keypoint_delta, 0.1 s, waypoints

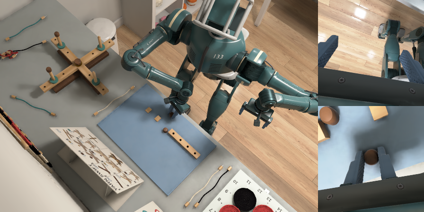R 113 1545 726, -29 93 -21, -58 0 82, 25. L 472 1340 610, 0 100 1, -82 0 57, 110. Base. Camera 2370, 3 89 45, 100 -3 0

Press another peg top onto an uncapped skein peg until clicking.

R491478503494500508505500492 L501500501498501498498500498 B500500500
